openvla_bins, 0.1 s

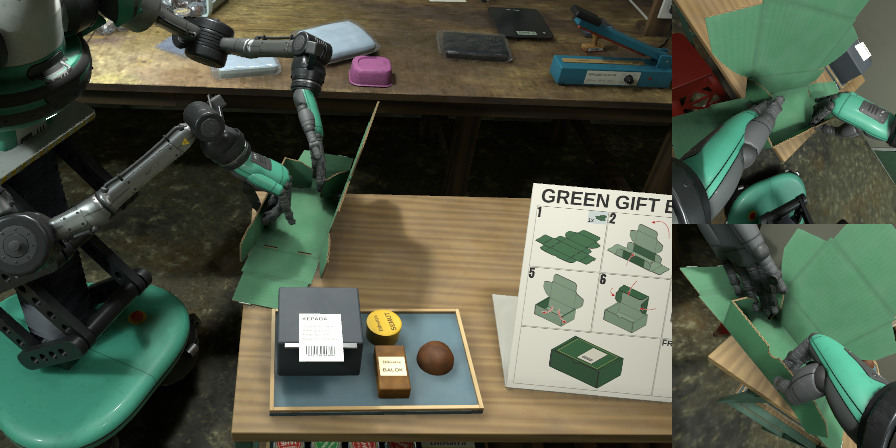R -124 -24 1241, -9 76 64, 99 -1 15, 0, tips 17 37 123, 21 50 125, 4 47 121, -11 43 120, -27 88 110. L -110 -132 1308, -71 69 -15, -69 -72 -3, 26, tips 55 -104 74, 31 -140 101, 8 -151 105, -17 -145 97, -40 -123 85. Base. Camera 1639, 6 -77 -64

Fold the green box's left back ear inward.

128 128 128 128 128 128 0 128 128 128 128 128 128 128 128 128 128 128 128 128 128 128 128 128 128 128 128 128 67 128 128 128 125 125 126 128 128 128 128 128 128 128 128 128 128 128 128
